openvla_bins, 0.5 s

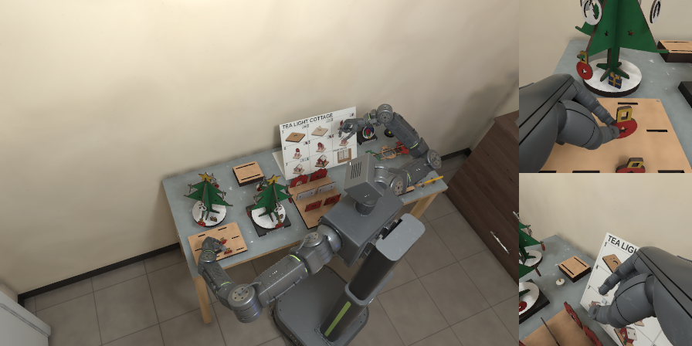R 377 -163 1753, -47 82 32, -74 -56 37, 8, tips 12 25 105, 13 54 106, 5 37 62, -8 34 55, -18 33 50. L -174 304 1691, 48 13 87, 65 62 -44, 0, tips 13 -33 104, 14 -45 106, 6 -37 57, -8 -34 51, -18 -34 46. Base. Camera 2436, 5 -59 -80

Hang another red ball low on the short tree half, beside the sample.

128 128 128 128 128 128 25 128 128 128 128 128 128 128 128 128 128 128 128 128 128 128 147 104 141 130 113 109 0 128 128 128 128 128 128 128 128 128 128 128 128 128 128 128 128 128 128
